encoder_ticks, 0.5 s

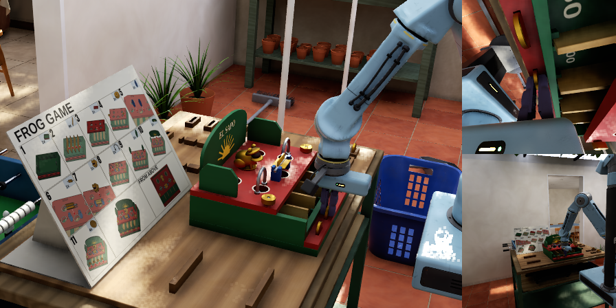R joints -59 27 -30 129 -144 -35 -71, 372 221 57, 0 0 -100, 100 -1 0, 5. Torso joints 532. Camera 147 1438 730, 31 -85 -42, -93 -36 5
1373,2352,1710,3511,404,1645,1238,5,532

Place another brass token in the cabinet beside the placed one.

1376,2357,1713,3512,406,1652,1233,15,532
